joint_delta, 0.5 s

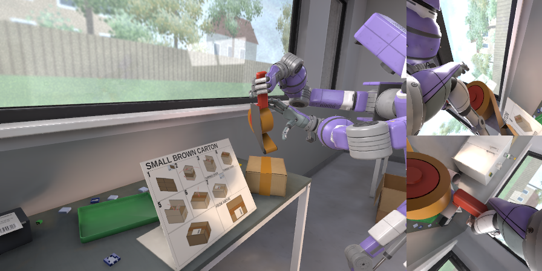R joints 119 28 -64 92 58 -59 -64, 677 -19 461, 96 -8 -26, -1 94 -33, 0, tips 35 65 101, 20 39 69, 6 37 67, -9 34 62. L joints 105 8 -97 111 -30 -97 49, 550 -96 338, 93 28 -23, -36 59 -73, 96, tips 15 37 106, 21 -129 107, 4 -131 109, -13 -131 105. Torso joints 405. Base. Camera 816 808 477, 1 -98 -22, -100 -1 2

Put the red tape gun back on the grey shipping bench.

R504498500496506494497500t499503499i500506483m500509495r499508485 L503512503497499516504500t500495505i500505505m500506505r500505504
